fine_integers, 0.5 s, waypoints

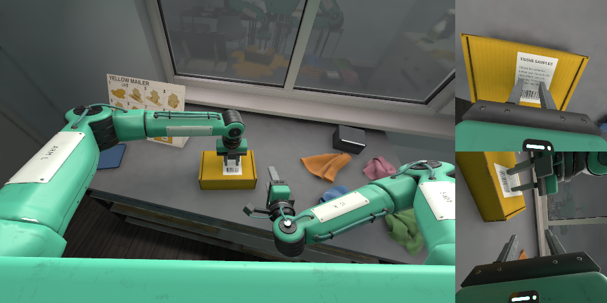R 443 -139 165, 95 2 -31, 31 1 95, 60. L 556 -8 97, 0 -1 -100, 2 -100 1, 34. Base. Head 1 50. Camera 131 0 677, 64 1 -77, 2 -100 0
44307,-13917,16479,14193,14568,10563,5969,55560,-849,9681,31294,368,-28,3436,0,0,0,173,8736

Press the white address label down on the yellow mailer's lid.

44324,-13882,16459,14186,14543,10555,5969,51629,-855,9575,31271,359,-75,3449,2,1,-4,175,8736
